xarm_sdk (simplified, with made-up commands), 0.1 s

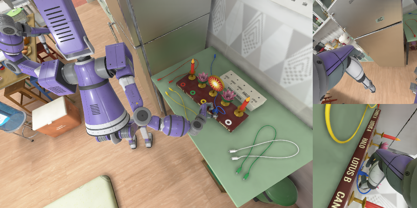R -138 -689 55, 16 -92 -37, 99 17 0, 19, tips 17 23 106, 17 70 107, 7 44 74, -10 41 66. L 267 217 429, 0 0 -100, -82 57 0, 96, tips 15 12 123, 21 -106 124, 4 -106 125, -13 -107 122. Base. Camera -556 -434 924, 51 11 -85, -8 -98 -17
right.set_servo_cartesian([-138.0, -689.3, 55.0, 179.6, 68.4, 99.2])
right.set_gripper_position(169)
right.move_thumb(17.0, 23.1, 106.5)
right.move_index(16.8, 70.5, 107.4)
right.move_middle(6.5, 43.7, 74.0)
right.move_ring(-10.0, 40.7, 65.6)
left.set_servo_cartesian([267.2, 217.4, 429.2, -179.8, -0.1, -124.8])
left.set_gripper_position(850)
left.move_thumb(15.1, 12.1, 123.1)
left.move_index(21.1, -105.7, 124.2)
left.move_middle(4.0, -106.2, 125.3)
left.move_ring(-12.5, -106.9, 121.5)
base.move(0.0, 0.0, 0.0)

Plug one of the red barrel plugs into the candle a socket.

right.set_servo_cartesian([-135.9, -682.2, 64.0, 179.6, 68.4, 90.2])
right.set_gripper_position(172)
right.move_thumb(16.6, 22.5, 106.3)
right.move_index(16.4, 71.1, 107.4)
right.move_middle(6.5, 43.7, 74.1)
right.move_ring(-10.1, 41.0, 65.5)
left.set_servo_cartesian([267.3, 217.3, 429.2, -179.8, -0.1, -124.8])
